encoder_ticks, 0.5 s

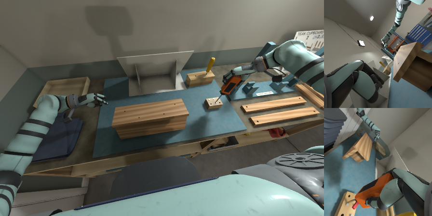R joints 24 86 -19 88 148 -81 -43, 441 -425 215, 6 7 -100, 41 91 9, 35, tips 15 12 104, 17 60 105, 5 59 106. L joints 24 48 -16 88 145 -75 -56, 471 202 149, 14 -63 -77, -16 75 -64, 0, tips 18 -37 68, 14 -40 104, 5 -36 63. Torso joints 298. Base. Head -10 52. Camera 102 -14 595, 55 -11 -83, -17 -98 1
2325,3028,1834,3049,3730,1121,1553,35,15,12,104,17,60,105,5,59,106,2326,2591,1866,3047,3692,1192,1411,0,18,-37,68,14,-40,104,5,-36,63,298,0,0,2048,1933,2640

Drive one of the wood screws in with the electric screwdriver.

2332,3036,1836,3051,3738,1114,1563,19,14,60,83,16,29,91,5,32,91,2326,2591,1866,3048,3692,1192,1411,0,18,-37,68,14,-41,105,5,-36,63,298,0,0,2048,1935,2639
